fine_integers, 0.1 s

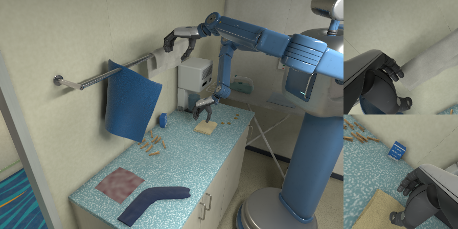R 501 -477 76, 1 0 -100, 72 -69 1, 62, tips 21 25 177, 30 108 178, 5 108 178, -18 109 173, -40 112 155. L 763 -296 649, 28 -32 -91, -59 68 -42, 62, tips 21 -24 177, 30 -108 178, 5 -108 178, -18 -109 173, -39 -112 155. Camera 1192 947 1034, -26 -82 -51, -95 31 0
50128,-47746,7633,28796,12324,147,6213,2106,2462,17702,2999,10785,17808,539,10826,17793,-1800,10899,17279,-3956,11186,15517,76344,-29632,64890,-10248,27395,-6085,6242,2145,-2431,17686,2990,-10805,17814,532,-10801,17788,-1770,-10872,17283,-3928,-11160,15499

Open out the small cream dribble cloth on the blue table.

50193,-47942,6896,28862,12202,139,6213,2116,2494,17701,2995,10761,17804,542,10786,17789,-1797,10861,17276,-3950,11144,15513,76331,-29589,64918,-10248,27397,-6080,6202,2150,-2422,17673,2987,-10791,17811,536,-10807,17785,-1766,-10877,17280,-3927,-11155,15496
